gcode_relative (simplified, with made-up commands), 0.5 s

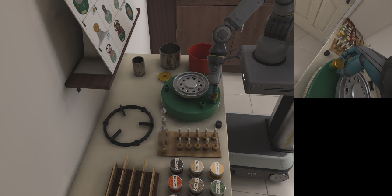R 333 321 112, 0 0 -100, 23 97 0, 25, tips 7 22 104, 21 60 105, 5 58 105. Base. Camera 427 1001 775, 17 -68 -71, -98 -16 -9

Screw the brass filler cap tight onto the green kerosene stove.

G91 G1 X-5.4 Y4.1 Z23.6 A-0.3 B-0.2 C-1.8 S34.9
M100 (thumb) -2.6 -11.5 1.0
M100 (index) 1.1 9.4 1.1
M100 (middle) 0.8 8.3 1.2
